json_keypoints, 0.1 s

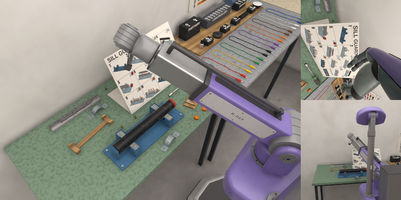R 622 76 339, -23 -73 -64, 95 -4 -31, 40, tips 15 20 122, 23 75 123, 6 75 123, -9 31 79, -19 32 71. Base. Camera 96 629 929, 45 -48 -75, -75 -66 -2
{"arm": {"points": [650.0, 163.9, 415.2, 593.6, 76.9, 347.8, 650.4, 74.7, 329.4], "thumb": [14.8, 20.1, 121.9], "index": [23.4, 75.2, 123.2], "middle": [6.1, 74.6, 122.9], "ring": [-8.6, 31.1, 78.6], "little": [-18.6, 31.9, 70.7]}, "base": [0.0, 0.0, 0.000]}

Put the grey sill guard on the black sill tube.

{"arm": {"points": [681.2, 196.2, 406.9, 631.7, 115.7, 327.2, 690.1, 115.8, 313.3], "thumb": [14.9, 19.8, 122.1], "middle": [6.9, 75.1, 123.0], "ring": [-8.7, 30.9, 78.5], "little": [-18.3, 32.2, 71.2]}, "base": [0.0, 0.1, 0.001]}
